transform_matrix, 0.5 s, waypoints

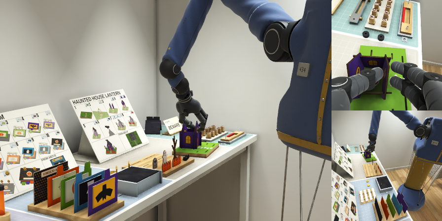R 102 -845 105, -50 -38 -78, -68 72 8, 12, tips 0 -18 176, 15 16 178, -15 17 178. Base. Camera 1143 1126 551, -41 -90 -17, -91 41 0
matrix: -0.534 -0.684 -0.497 0.102 -0.572 0.725 -0.383 -0.845 0.623 0.080 -0.778 0.105; gripper: 0.012; thumb: 0.000 -0.018 0.176; index: 0.015 0.016 0.178; middle: -0.015 0.017 0.178
base: 0.000 0.000 0.000

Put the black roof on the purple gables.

matrix: -0.485 -0.809 -0.333 0.103 -0.680 0.588 -0.438 -0.886 0.550 0.014 -0.835 0.187; thumb: 0.000 -0.019 0.176; index: 0.015 0.017 0.178
